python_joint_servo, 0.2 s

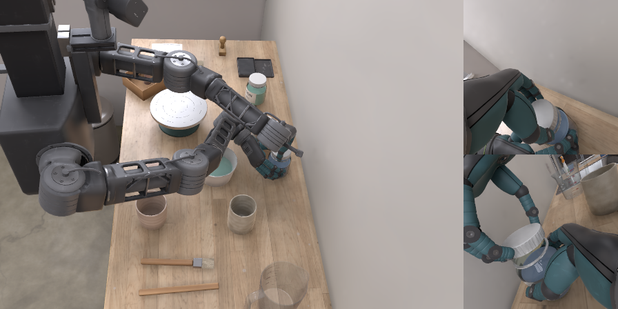R joints 74 -10 -106 53 -155 105 12, 665 -7 46, 89 -14 -44, -17 -99 -1, 65, tips 15 9 124, 21 88 125, 4 89 125, -12 91 122. L joints 87 -11 -91 44 48 -102 105, 664 -16 118, 5 9 -99, -58 -81 -10, 55, tips 15 -12 124, 20 -81 125, 4 -83 126, -13 -79 121. Torso joints 372. Base. Camera 252 -934 1249, 16 62 -77, 98 -17 7
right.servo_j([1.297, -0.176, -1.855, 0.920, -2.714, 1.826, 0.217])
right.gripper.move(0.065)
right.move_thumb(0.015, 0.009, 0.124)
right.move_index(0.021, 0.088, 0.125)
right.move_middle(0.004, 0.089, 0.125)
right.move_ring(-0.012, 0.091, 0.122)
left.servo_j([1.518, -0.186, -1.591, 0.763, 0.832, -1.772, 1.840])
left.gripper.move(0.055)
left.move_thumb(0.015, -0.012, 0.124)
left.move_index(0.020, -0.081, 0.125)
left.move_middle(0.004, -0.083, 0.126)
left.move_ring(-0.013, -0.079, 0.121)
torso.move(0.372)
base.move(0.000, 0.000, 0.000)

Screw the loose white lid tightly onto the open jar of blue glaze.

right.servo_j([1.295, -0.170, -1.855, 0.927, -2.713, 1.825, 0.221])
right.gripper.move(0.050)
right.move_thumb(0.018, 0.055, 0.111)
right.move_index(0.020, 0.060, 0.121)
right.move_middle(0.004, 0.073, 0.123)
right.move_ring(-0.013, 0.083, 0.122)
left.servo_j([1.515, -0.182, -1.584, 0.755, 0.836, -1.763, 1.830])
left.gripper.move(0.040)
left.move_thumb(0.015, -0.047, 0.116)
left.move_index(0.020, -0.063, 0.123)
left.move_middle(0.005, -0.069, 0.123)
left.move_ring(-0.012, -0.074, 0.120)
